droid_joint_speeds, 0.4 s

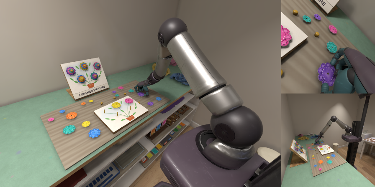R joints -2 59 -25 87 -90 -37 74, 641 -75 9, -2 -1 -100, 92 38 -2, 30, tips 16 16 107, 16 78 108, 6 44 70, -10 40 62, -22 40 56. Torso joints 743. Base. Camera -3 366 542, 69 -47 -56, -51 -86 9

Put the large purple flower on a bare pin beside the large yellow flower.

[-0.06, -0.19, -0.04, 0.12, -0.05, -0.02, 0.05, 0.85, 0.000, 0.000, 0.000, 0.000, 0.000, 0.000, 0.000, 0.000, 0.000, 0.000, 0.000, 0.000, 0.000, 0.000, 0.000, 0.000, 0.000, 0.000, 0.000]
